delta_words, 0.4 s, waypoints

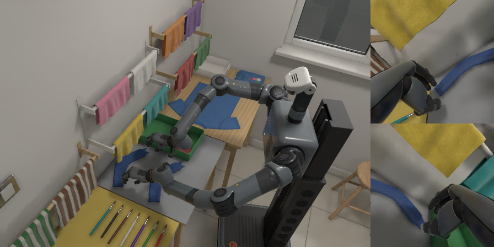R -93 1251 1130, -36 91 21, -79 -42 46, 30, tips 17 24 124, 26 70 125, 6 70 125, -15 70 121. L -183 1282 930, -38 92 11, 88 40 -25, 30, tips 17 -24 123, 26 -70 125, 6 -70 124, -15 -71 121. Base. Camera 1346, 5 68 73, 100 -7 0

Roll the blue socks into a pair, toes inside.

R left 78 down 44 away 27 tipaway 3 cw 2 tipleft 5 open 1t500500500i500500500m500500500r500500500 L left 74 down 14 away 16 tipaway 2 tipleft 6 open 1t500500500m500500500r500500500 B500500500
